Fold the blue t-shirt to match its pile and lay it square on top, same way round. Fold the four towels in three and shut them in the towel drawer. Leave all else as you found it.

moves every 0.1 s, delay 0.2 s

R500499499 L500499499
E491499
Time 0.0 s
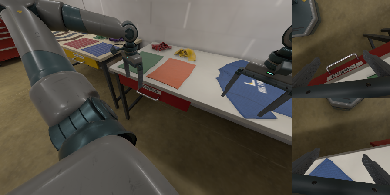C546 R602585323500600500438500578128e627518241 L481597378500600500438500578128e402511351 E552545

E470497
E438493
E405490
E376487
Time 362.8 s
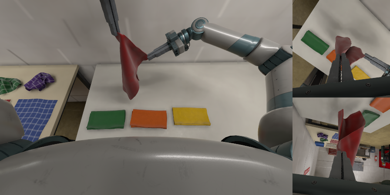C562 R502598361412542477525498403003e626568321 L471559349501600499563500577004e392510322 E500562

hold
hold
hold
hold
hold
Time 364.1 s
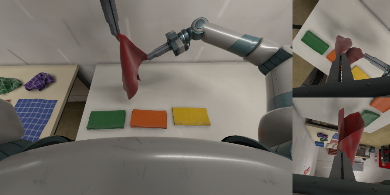C562 R502598361412542477525498403003e626568321 L471559349501600499563500577004e392510322 E500562

hold
hold
hold
hold
hold
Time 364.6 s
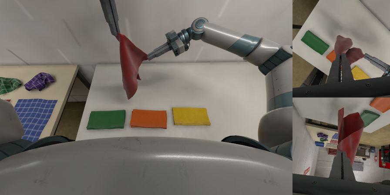C562 R502598361412542477525498403003e626568321 L471559349501600499563500577004e392510322 E500562

hold
hold
hold
hold
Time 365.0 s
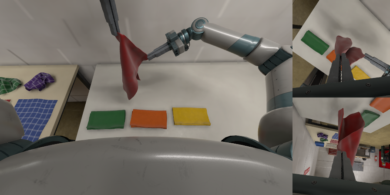C562 R502598361412542477525498403003e626568321 L471559349501600499563500577004e392510322 E500562

hold
hold
hold
hold
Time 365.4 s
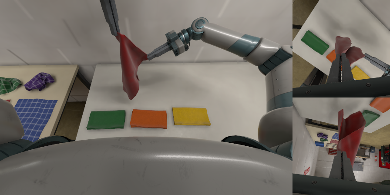C562 R502598361412542477525498403003e626568321 L471559349501600499563500577004e392510322 E500562

hold
R500499499 L500499499
R501498500501500499500 L500499500501499500500
R503497502501501498500 L500499502501498500500
R505496503501501497500 L500499504502497500500
R507495505502502496500e501487502 L500499506502497499500
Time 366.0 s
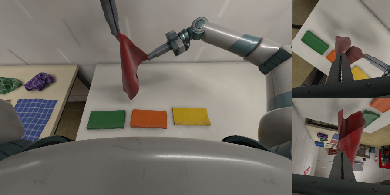C562 R502597361413543477524498403003e626567321 L471559350501600500563500578004e392509322 E500562

R508494507503502495500 L500499508502496499500
R510493509504503494500 L500499511503494499500
R512492511504503493500 L500500513504493499500
R514489513504503492500 L501500515504491498500
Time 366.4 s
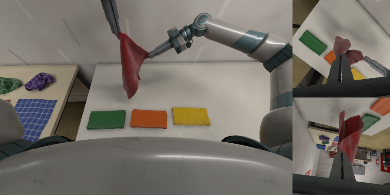C562 R504596363414547480522500403003e627564321 L471559352501600502559498580004e392510322 E500562

R516488514505504491500 L501500517505491498500
R517485516505505491500 L501501520505489498500
R519484516506505490500 L501502521506489498500
R519483516506505489500e502471500 L501502521506488498500
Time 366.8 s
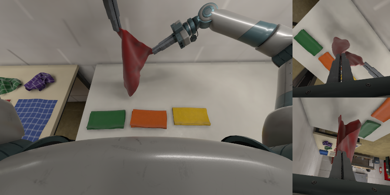C562 R509593368418556486519503402003e628557321 L471560358502600506551493586004e392510322 E500562

R519483516506505489500e501471500 L501502521506488498500
R518481516506505489500e498469501 L500503521506488498500
R517481516506505489500 L501504522506488498500e505501503
R516481516506505489500 L501505522506488498500
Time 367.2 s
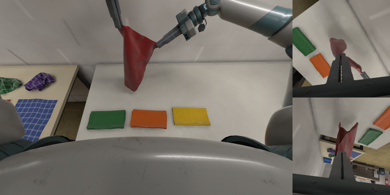C562 R516588374425566495513508401003e630548320 L472561365503599513539487591003e393511323 E500562

R515479515506505489500 L501503522506488498500
R514480515507505489500 L500505521505488498500
R513480515507505489500 L500505521505488498500
R511480515507505489500 L501506521506488498500
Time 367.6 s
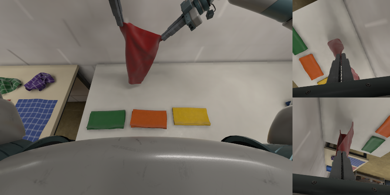C562 R521581380433575504509513401003e629537320 L472563373502598520525480595003e394510323 E500562

R510480515506506490500 L501506521506488498500
R508481514506506490500 L501507521506488498500
R507482513506505490500 L501506520505489498500
R506484512506504490500 L501506519505490498500
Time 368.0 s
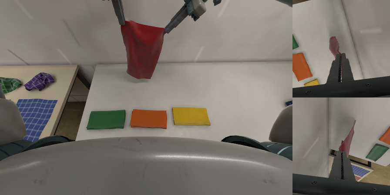C562 R525575385443581513505520402003e628529320 L472565381501597525512475596003e396512325 E500562

R505486512505504491500 L500506518504492498500e507503504
R503487511504504492500 L500506515503495499500
R502488509504504493500 L500505513
R502490508504503494500 L500504511
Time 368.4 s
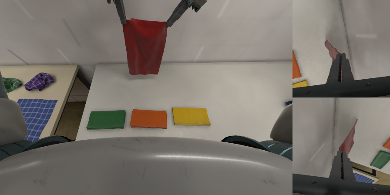C562 R527570390453586521503526403003e624522321 L472567388500595530501470595003e398513326 E500562

R502492506504503495500 L500504509
R501494505503502496500 L500503507
R500495503502502497500 L500502506
R500496502502501498500 L500501504
